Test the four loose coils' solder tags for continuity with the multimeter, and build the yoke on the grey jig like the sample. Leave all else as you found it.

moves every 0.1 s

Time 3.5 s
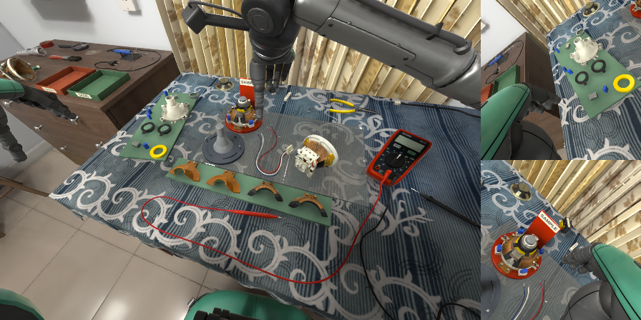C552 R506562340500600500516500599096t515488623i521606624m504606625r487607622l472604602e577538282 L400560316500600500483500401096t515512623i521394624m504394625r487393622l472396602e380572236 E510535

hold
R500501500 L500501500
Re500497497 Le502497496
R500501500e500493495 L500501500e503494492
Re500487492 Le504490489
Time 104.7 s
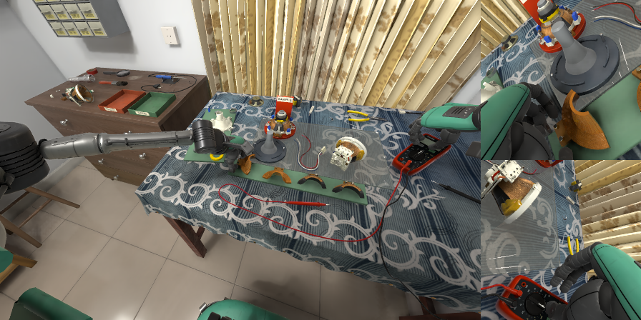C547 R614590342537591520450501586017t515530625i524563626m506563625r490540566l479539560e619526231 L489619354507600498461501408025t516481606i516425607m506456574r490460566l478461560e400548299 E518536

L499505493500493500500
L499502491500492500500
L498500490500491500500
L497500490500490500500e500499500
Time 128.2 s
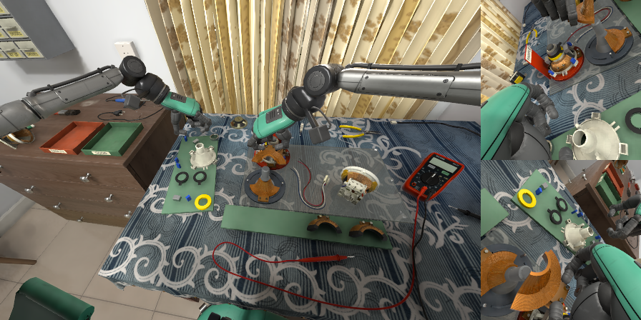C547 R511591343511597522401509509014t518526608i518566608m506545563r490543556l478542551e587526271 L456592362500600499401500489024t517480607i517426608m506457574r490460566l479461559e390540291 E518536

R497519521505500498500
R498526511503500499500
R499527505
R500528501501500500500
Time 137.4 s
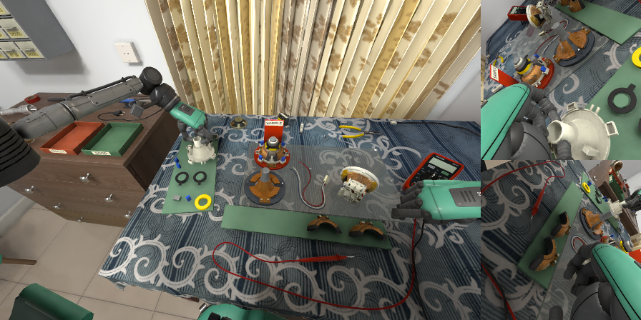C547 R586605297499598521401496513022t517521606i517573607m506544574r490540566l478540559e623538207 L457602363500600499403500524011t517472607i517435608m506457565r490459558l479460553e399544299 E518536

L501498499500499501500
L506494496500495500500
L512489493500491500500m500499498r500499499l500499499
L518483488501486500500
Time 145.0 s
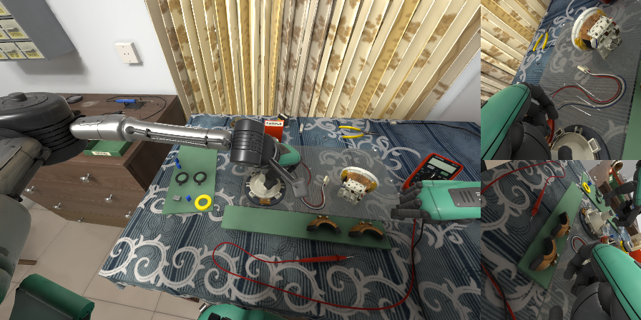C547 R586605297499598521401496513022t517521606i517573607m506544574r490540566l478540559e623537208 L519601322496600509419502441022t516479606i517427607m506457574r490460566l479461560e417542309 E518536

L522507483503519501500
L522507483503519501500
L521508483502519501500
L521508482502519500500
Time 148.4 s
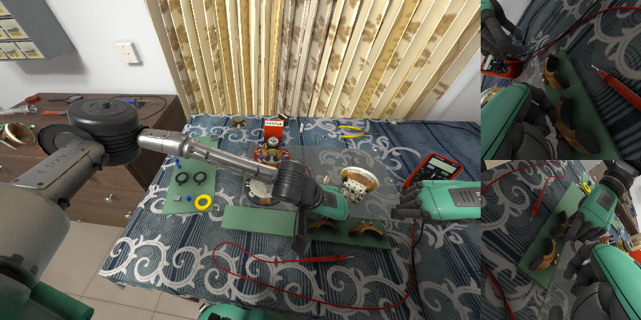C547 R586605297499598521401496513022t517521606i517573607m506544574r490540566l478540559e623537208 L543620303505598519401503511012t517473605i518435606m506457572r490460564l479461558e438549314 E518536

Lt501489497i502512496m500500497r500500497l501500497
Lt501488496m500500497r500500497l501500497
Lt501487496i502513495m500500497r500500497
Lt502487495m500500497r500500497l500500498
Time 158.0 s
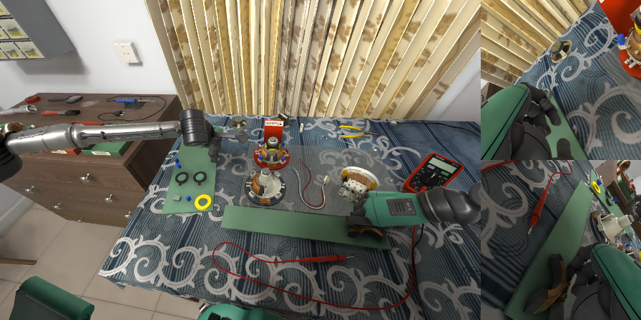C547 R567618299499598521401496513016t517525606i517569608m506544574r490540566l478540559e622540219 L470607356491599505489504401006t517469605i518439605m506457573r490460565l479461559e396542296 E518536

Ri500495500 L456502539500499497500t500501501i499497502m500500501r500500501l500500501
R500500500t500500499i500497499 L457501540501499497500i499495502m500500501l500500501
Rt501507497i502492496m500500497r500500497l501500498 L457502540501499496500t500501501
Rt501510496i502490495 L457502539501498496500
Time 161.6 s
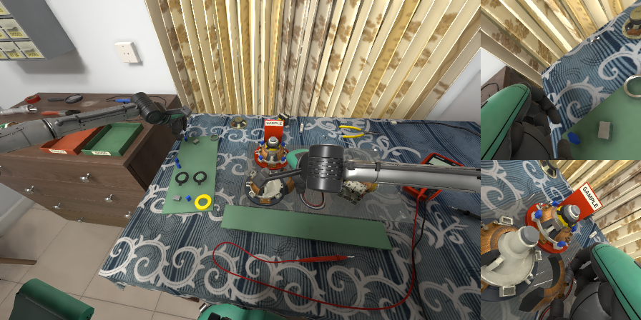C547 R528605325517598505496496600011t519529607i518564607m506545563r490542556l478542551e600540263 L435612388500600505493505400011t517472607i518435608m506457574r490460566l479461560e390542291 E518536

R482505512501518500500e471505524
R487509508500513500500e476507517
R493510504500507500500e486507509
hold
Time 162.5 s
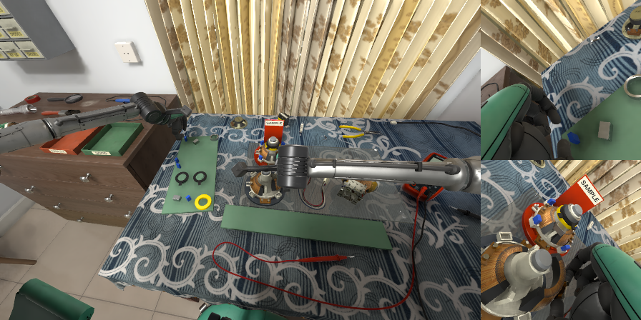C547 R523609328517598502511496599011t519529607i518564607m506545563r490542556l478542551e590543270 L435612388500600505493505400011t517472607i518435608m506457574r490460566l479461560e390542291 E518536

R494509501496492499500
R494508501496493499500
R495507500498496500500t501526485r500501500
R497506500
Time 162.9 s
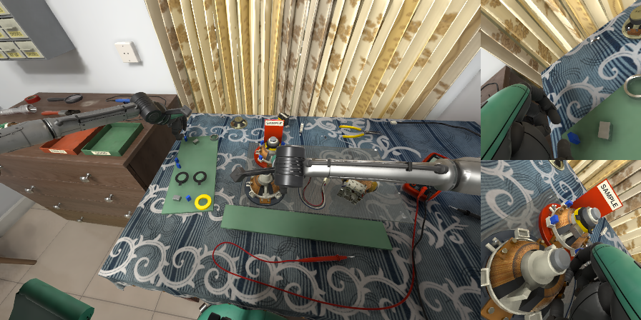C547 R521613329518598499502501600011t518529607i518564607m506545563r490542556l478542551e588544271 L435612388500600505493505400011t517472607i518435608m506457574r490460566l479461560e390542291 E518536

R499503500
hold
hold
hold
hold
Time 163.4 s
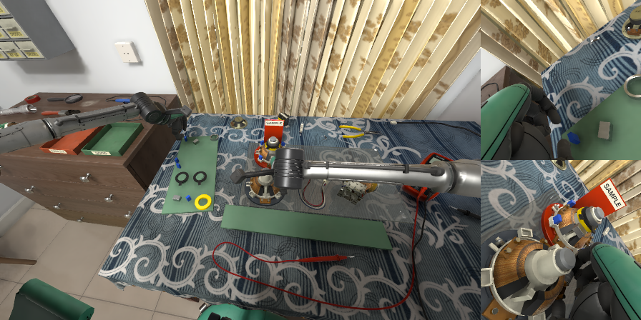C547 R520614329518598499502500600011t516529607i518564607m506545563r490543556l478542551e588545271 L435612388500600505493505400011t517472607i518435608m506457574r490460566l479461560e390542291 E518536

R499500499501503502500
R499501499502506504500
R499502499
R499503500501503502500
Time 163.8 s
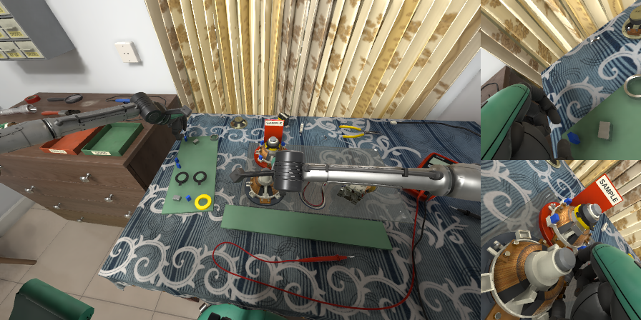C547 R520614329515599500507499600011t516529607i518564607m506545563r490543556l478542551e588546271 L435612388500600505493505400011t517472607i518435608m506457574r490460566l479461560e390542291 E518536

hold
R500501500
hold
hold
Rt502514493i502486494
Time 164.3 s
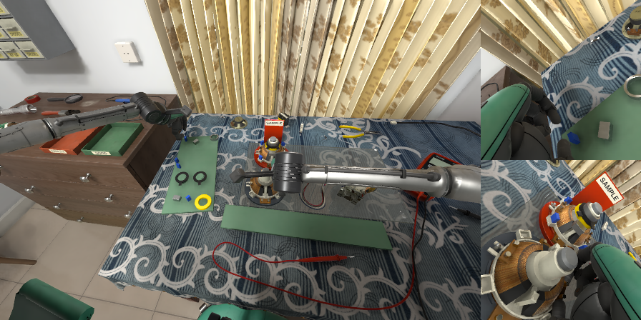C547 R520615329514599500508499600011t516529607i518565607m506545563r490543556l478542551e588547271 L435612388500600505493505400011t517472607i518435608m506457574r490460566l479461560e390542291 E518536

Rt500499500i500499500
Ri500500499
Rt499498500i500500499
Rt499498499i500501499
Rt499497500i500501500
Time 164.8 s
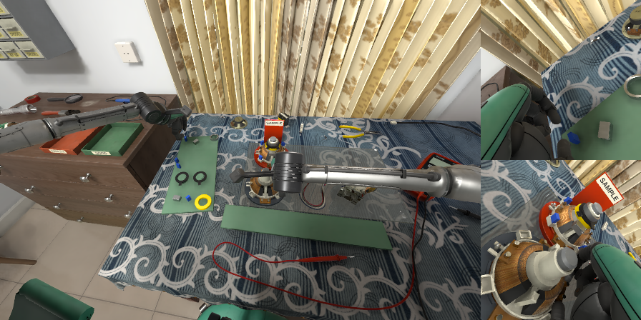C547 R520615329514599500508499600014t516526607i517567608m506545563r490543556l478542551e588547271 L435612388500600505493505400011t517472607i518435608m506457574r490460566l479461560e390542291 E518536

Rt500493501i499506500m500499504r500498503l501498502
Rt500495500m500499506r500497504l501497503
Rt501498499m500500506r500498506l500498505
Ri500501500m500500506r500499505
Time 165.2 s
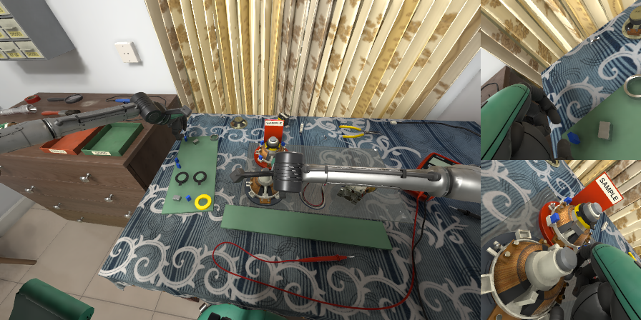C547 R520615329514599500508499600022t515521607i517572608m506544567r490540559l479539554e588547271 L435612388500600505493505400011t517472607i518435608m506457574r490460566l479461560e390542291 E518536

R500498500m500500505l501500503
R500493500t501500500m500499504r500500502l501500502
R500486500t501500500r500500502
R500480500m500500501r500500502l500500502e502488500
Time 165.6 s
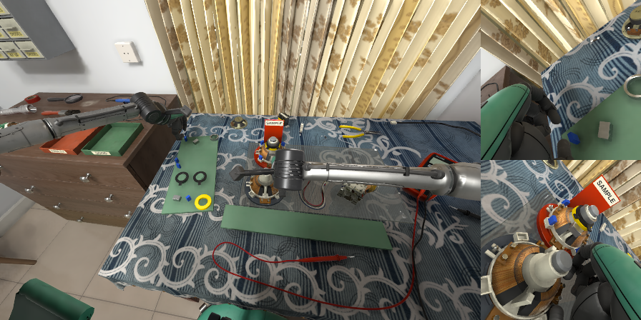C547 R520612329514599500508498600021t517521606i517573608m506543574r490540564l479539558e589546270 L435612388500600505493505400011t517472607i518435608m506457574r490460566l479461560e390542291 E518536

R500479499e502487500
R500481500
R500488499
hold
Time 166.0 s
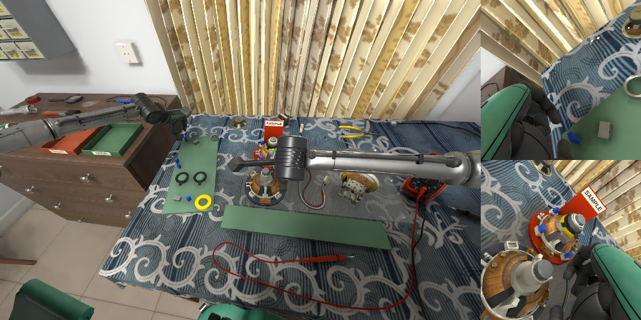C547 R520606329514599500508498600022t517521606i517573608m506544574r490540566l478539559e589542271 L435612388500600505493505400011t517472607i518435608m506457574r490460566l479461560e391542291 E518536

hold
hold
R504498500501494501500 L500504500500498500500
R507497500502488501500 L500510499500496500500
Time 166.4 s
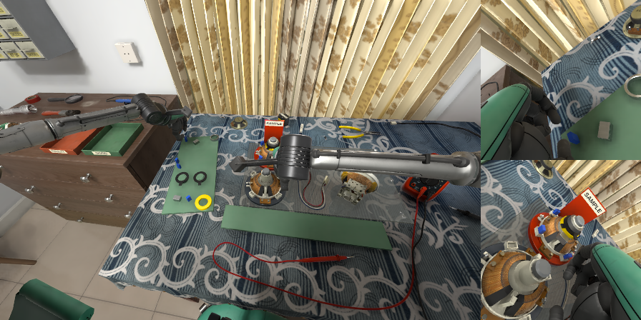C547 R521605329513599502503498600022t517521606i517573608m506544574r490540566l478539559e591542270 L435614388500600505495505400011t517472607i518435608m506457574r490460566l479461560e391542291 E518536

R511496500503484502500 L501513499500495500500
R512496500503482502500 L501512499
R513495500504481503500 L500510500
R513495500503481503500e524494478 L500509500500499500500t500497500i500503500
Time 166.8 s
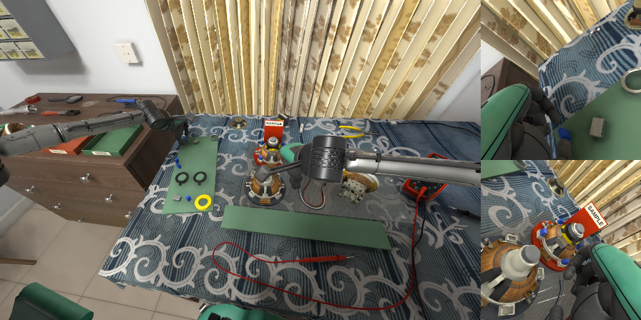C547 R525603329509599509479493597022t517521606i517573608m506544574r490540566l478539559e600541262 L435618388500600505498505400011t517471607i518435608m506457574r490460566l479461560e392544292 E518536

R513496500503481503500e521493479 Lt500495500i500505500
R512496501502481503500
R513496501502481504500 Li501505500
R513495501502481504500 Li501505500
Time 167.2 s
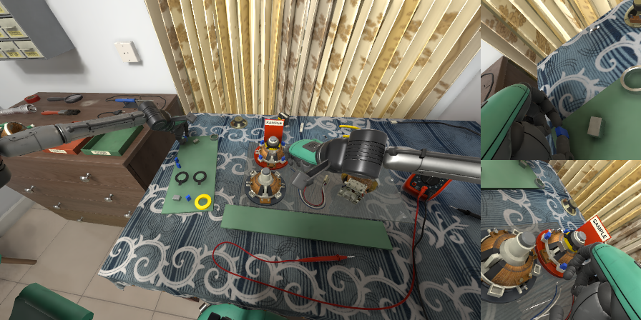C547 R529602330503599513457489590022t517521606i517573608m506544574r490540566l478539559e608538254 L435619388500600505499505400004t517467607i518439608m506457574r490460566l479461560e392544292 E518536

R513495501502481504500 Lt500498500i501505500
R513496501502481504500 Lt500500499i500501500
R513496501502481504500 Lt500498498i500502498m500500499r500500499l500500499
R514496501502481504500 Lt501495496i501506496m500500497r500500497l500500497
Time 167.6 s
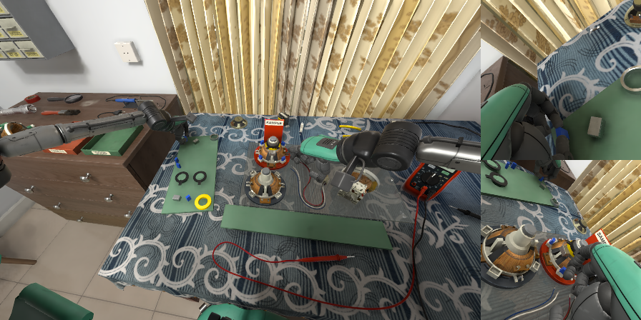C547 R534600330492598516434483573022t517521606i517573608m506544574r490540566l478539559e612535248 L435619388500600505499505400002t517466606i519442607m506457573r490460565l479461559e392544292 E518536

R514496502502481504500 L500496500t501492496i501508495l501500497
R514497502501481504500 L500490500m500500497r500500497
R513496501501481504500 L500484500t501491496i502509496m500500497r500500497l501499498
R512495501501480504500 L500483499m500500497r500500497l501500498
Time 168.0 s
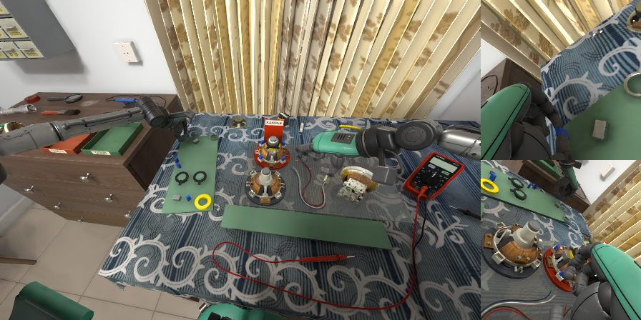C547 R539598331483597514419478554022t517521606i517573608m506544574r490540566l478539559e614538245 L435615388500600505499505400001t518466606i519443608m506457569r490460561l479460556e391543292 E518536

R511495501501480504500 L500488499m500500497r500500497l500500498
R512495501501480505500 Lm500500497r500500497l500500498
R512496502501480505500e493512509
R512496502501481504500 Lm500500497r500499498l500499498
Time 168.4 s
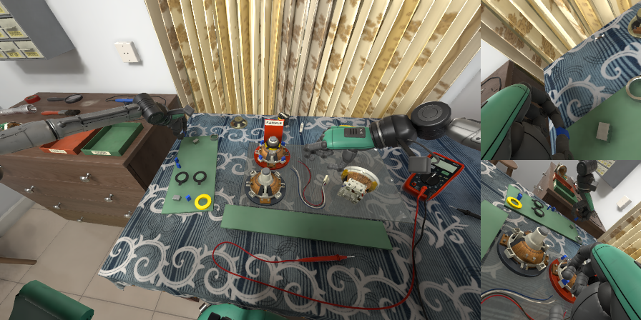C547 R544596332473596510409471529022t517521606i517573608m506544574r490540566l478539559e612546246 L435613388500600505499505400001t518466606i520443608m506457566r491460559l479460553e391542291 E518536

R512495502500481504500
R512495502499481504500 L500500500
R511496502499483504500 Lm500499499r499499499l500499499
R509497502500486503500
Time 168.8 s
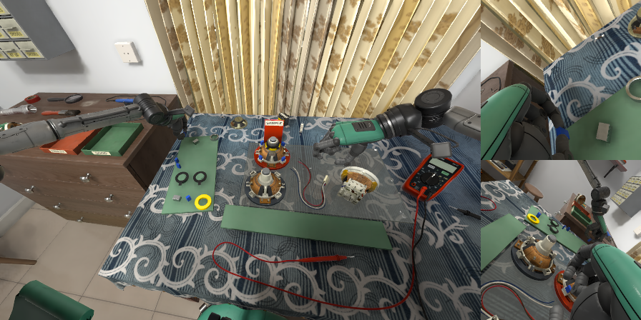C547 R548594332466594502406466507022t517521606i517573608m506544574r490540566l478539559e608549252 L435613388500600505499505400001t518466606i520443608m506456564r490459557l478459552e391542292 E518536

R505498501500491502500
R502499500 Li501509495m500499499r500499499
hold
hold
L505499494500499500500
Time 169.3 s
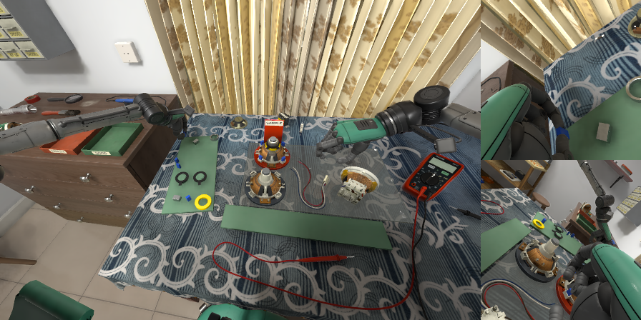C547 R549594333464593501407464501022t517521606i517573608m506544574r490540566l478539559e605549255 L435613388500600505499505400002t518466606i519443608m506455563r490458556l478459551e391542292 E518536

L512499486500496500500
L522498476500493500500
L530498468500491500500
L536497463500489500500e503499503
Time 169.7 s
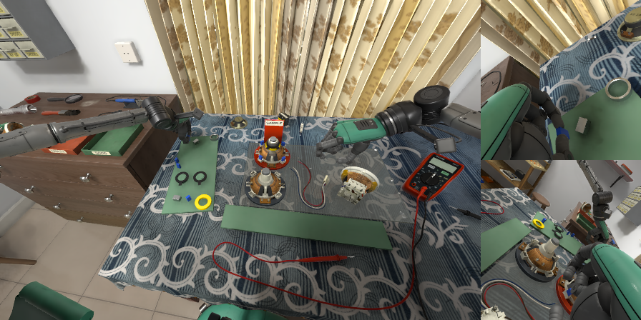C547 R549594333465594501406465502022t517521606i517573608m506544574r490540566l478539559e605549255 L443612380499600505507505400002t518466606i519443608m506455563r490458556l478459551e390543291 E518536

L538498460500488500500e507500507
L538497460500488500500e510500510
L538499459499488501500
L538498459499488501500
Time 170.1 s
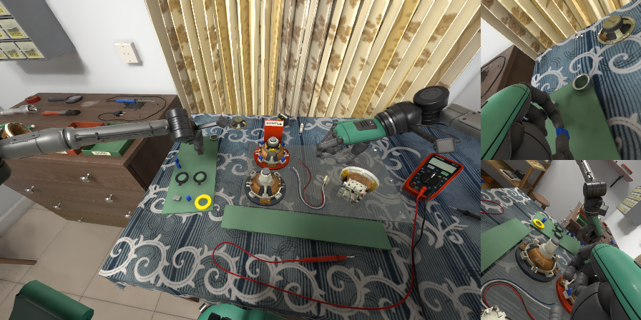C547 R549594333465594500406465502022t517521606i517573608m506544574r490540566l478539559e605549255 L458611364498600506524506403002t518466606i519443608m506455563r490458556l478459551e393543294 E518536

L539499459499488501500
L538498459499488500500
L539498459499488500500e531506522
L538498459499488500500
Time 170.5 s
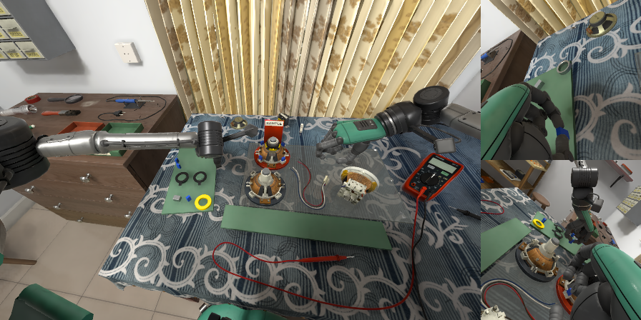C547 R549594333465594501406465502022t517521606i517573608m506544574r490540566l478539559e605549255 L473611348497600505539506408002t518466606i519443608m506455563r490458556l478459551e403546301 E518536

L539497460499488501500
L538498459499488501500
L538498459499489501500e548507519
L537499461499489500500e550495518
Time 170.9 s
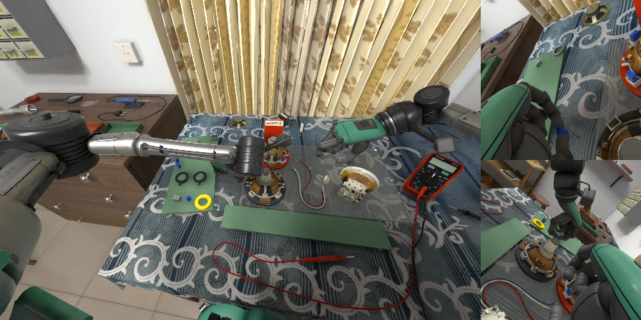C547 R549594333465594501406465502022t517521606i517573608m506544574r490540566l478539559e605549255 L486610334496600505552506415002t518466606i519443608m506455563r490458556l478459551e419550309 E518536

L534498465500490500500e550486515
L524502475500492500500e539485510
L514506484e526489505
L506508494499498500500e513492503
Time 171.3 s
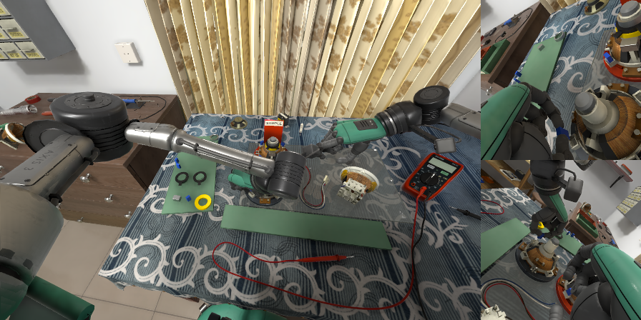C547 R549594333465594501407465502022t517521606i517573608m506544574r490540566l478539559e605549255 L497611322495600504562507422002t518466606i519443608m506455563r490458556l478459551e435545314 E518536

L502505498e507494501
L500503500e502496501
Lt502492496r500499499
hold
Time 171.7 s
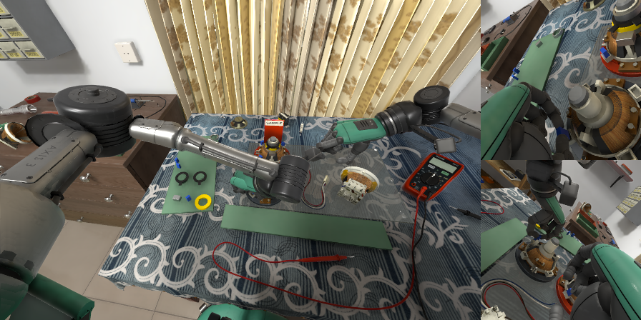C547 R549594333465594500406465502022t517521606i517573608m506544574r490540566l478539559e605549255 L498612321495600504563506423002t518466606i519443608m506455563r490458556l478459551e437543314 E518536

hold
hold
L499499500498499503500e504496501
L499498501495499506500
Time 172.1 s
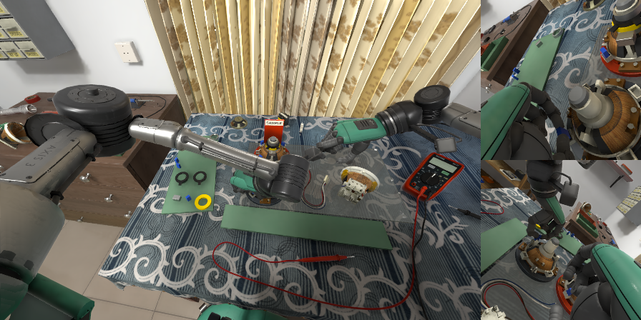C547 R549594333465594501406465502022t517521606i517573608m506544574r490540566l478539559e606549255 L498612321494600503563506423002t519466606i519443608m506455563r490457556l478459551e437543314 E518536

L500499501495499506500e509491501
L500501500497500504500
hold
hold
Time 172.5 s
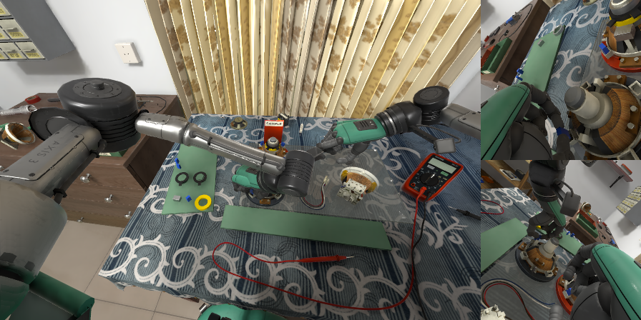C547 R549594333465594501407465502022t517521606i517573608m506544574r490540566l478539559e605549255 L498613321488599498563506423002t519466606i519443608m506455563r490457556l478459551e440541315 E518536

hold
L499500500502500497500e499490501
L499502499505499494500e497485501
L499503499505499494500
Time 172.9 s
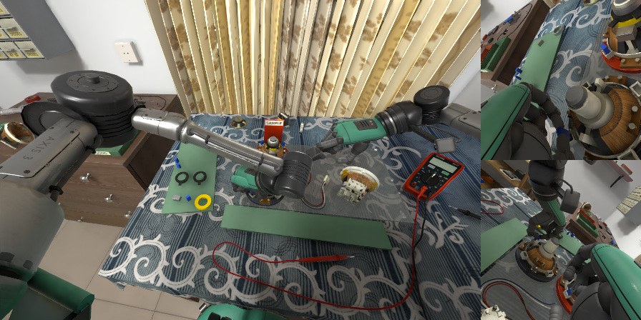C547 R549594333465594500406465502022t517521606i517573608m506544574r490540566l478539559e605549255 L497613321491600501564506423002t519466606i519443608m506455563r490457556l478459551e440538315 E518536

L499503499
L499505499
L500505500
hold
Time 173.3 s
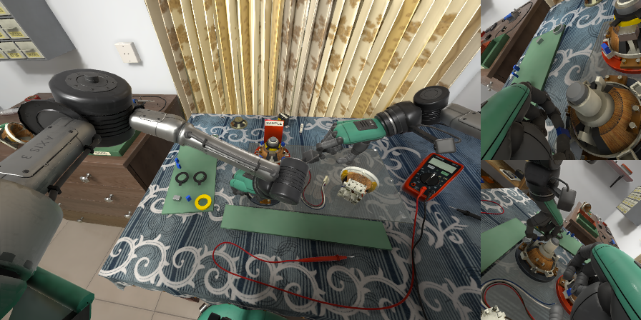C547 R549594333465594501406465502022t517521606i517573608m506544574r490540566l478539559e605549255 L497614321494600503564506424002t519466606i519443608m506455563r490457556l478459551e440538315 E518536

hold
hold
L500502500t501485492i502515490m500500501r500500501
L500503500t502477486i504522483
L500505500t503475484i505523481
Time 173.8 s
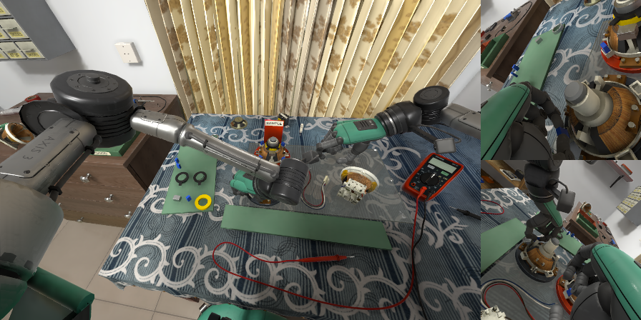C547 R549594333465594501406465502022t517521606i517573608m506544574r490540566l478539559e605549255 L497615321494600503564506424002t519466606i519443608m506455563r490457556l478459551e440539315 E518536

L500506500t503474483i505524480
L500507500m500500499r499500499
L499509499i506524481
L499511499
